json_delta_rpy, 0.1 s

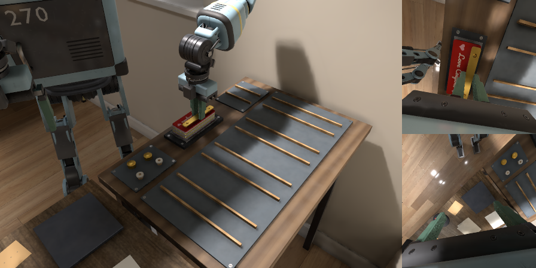R 425 -80 254, 0 0 -100, 0 100 0, 110. L 245 341 65, 0 1 -100, 87 50 0, 17. Base. Camera 976 110 627, -73 24 -64, 32 95 -2

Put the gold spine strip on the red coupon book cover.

{"left": {"position": {"x": 0.1, "y": -0.3, "z": -2.0}, "grip": 0.10}}
